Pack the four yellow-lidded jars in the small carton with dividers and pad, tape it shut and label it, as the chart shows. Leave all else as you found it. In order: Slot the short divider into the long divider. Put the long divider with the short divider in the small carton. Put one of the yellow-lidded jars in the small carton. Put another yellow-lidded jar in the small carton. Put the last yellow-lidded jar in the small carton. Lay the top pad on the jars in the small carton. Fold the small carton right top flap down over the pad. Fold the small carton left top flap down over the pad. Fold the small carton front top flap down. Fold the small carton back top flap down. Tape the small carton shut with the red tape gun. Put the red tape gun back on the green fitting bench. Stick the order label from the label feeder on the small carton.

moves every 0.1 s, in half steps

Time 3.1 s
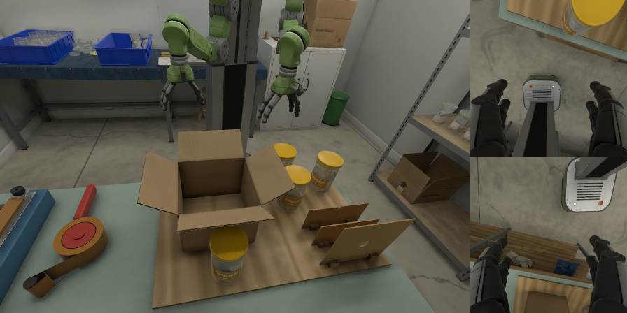C539 R457603455500600500590500543126t518426647i518574647m482574647r482426647e485567521 L551603443500600500410500457126t518574647i518426647m482426647r482574647e564555517

R500498502 L500498502t500499500i500501500m500501500r500499500
R506498485t500506500i500494500m500494500r500506500 L517492506500492500500t500494500i500506500m500506500r500494500
R514498462t500512500i500489500m500489500r500511500 L542480511500480500500t500488500i500512500m500512500r500488500
R521496441t500511500i500489500m500489500r500511500e481494454 L568470514500466500500t500489500i500511500m500511500r500489500e511498507
R526494427t500509499i500490499m500490499r500510499 L586462516500456500500t500491500i500511500m500511500r500489500
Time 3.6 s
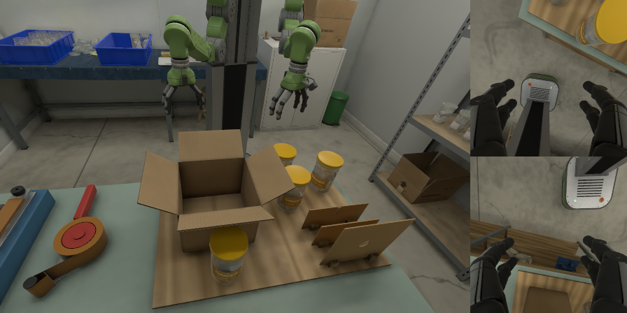C539 R461603445500600501590500543108t518438647i518562647m482562647r482438647e482567515 L561598445500600500419500441107t518562647i518438647m482438647r482562647e567555519

R531490422t500506500i500489500m500489500r500511500 L597458519500452500500t500494500i500511500m500511500r500489500
R535486423t500505500i500491500m500491500r500509500 L601454521500450500500t500495500i500511500m500511500r500489500
R540480427t500505500i500495500m500495500r500505500 L599454521500450500500t500495500i500511500m500511500r500489500
R542474431t500505500i500500499m500500499r500500499 L599456521502450500500t500493500i500511500m500511500r500489500
R547466436t500504501i500487500m500487500r500513500 L601460521502448498500t500492500i500511500m500511500r500489500
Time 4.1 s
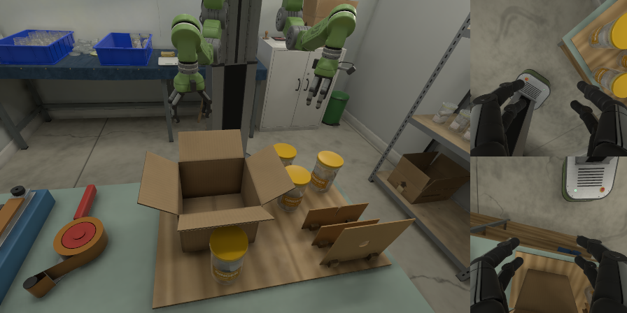C539 R471598424500600501590500543089t518447647i518552646m482552646r482448646e480564497 L588586449499600500455499411080t518552647i518455647m482455647r482545647e576550522

R550462442t500498500i500499500m500499500r500501500 L603468520502446498500t500492500i500511500m500511500r500489500
R552460446t500500499i500499500m500499500r500501500 L605482520502446500500t500491500i500512500m500512500r500488500
R554458445t500502499i500505500m500505500r500495500 L607492520500446500500t500491500i500512500m500512500r500488500
R556460445 L609498522500446498500t500492500i500512500m500512500r500488500
R556464445 L607498522500446498500t500489500i500513500m500513500r500487500
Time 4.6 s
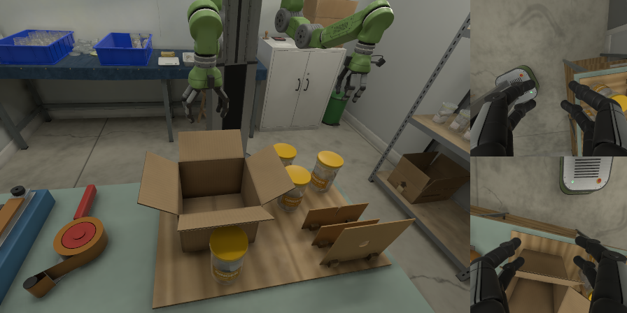C539 R486588408500600501590500543086t518449646i518551647m482551647r482449647e483554481 L617583455499600500505500400049t518538647i518473647m482473647r482527647e586548521

R556472443 L603498522500448498500t500488500i500513500m500513500r500487500
R558478443 L597498521500450498500t500488500i500506500m500506500r500494500
R558486441 L580498517500458500500t500487500i500506500m500506500r500494500
R558492443 L558498511500470500500t500487500
R549496452 L531498508500484498500t500493497i500514495m500514495r500486495
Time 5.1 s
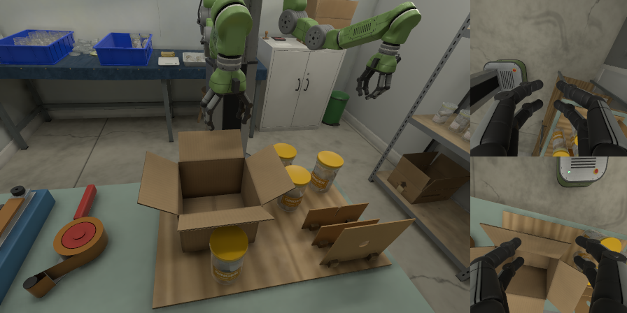C539 R502584392500600501590500543086t518449646i518551647m482551647r482449647e489548464 L639583459499600500542500409017t518518647i518484647m482484647r482516647e597547518

R534498464 L511498505t500498499i500502499m500502499r500498499
R518498480 Lt500498500
Li500495502m500495502r500505502
hold
hold
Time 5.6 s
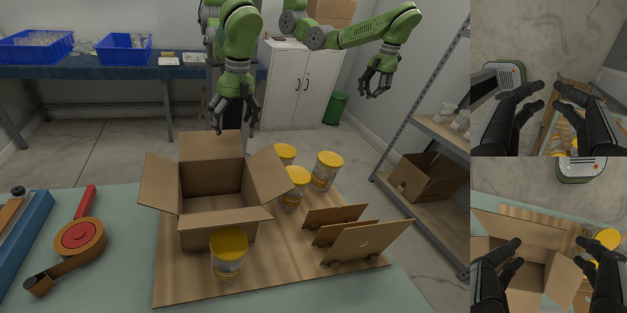C539 R506584388500600500590500543086t518449646i518551647m482551647r482449647e492548459 L639583459500600500543500410013t518515646i518485646m482485646r482515646e598548518

hold
hold
hold
R498498504
hold
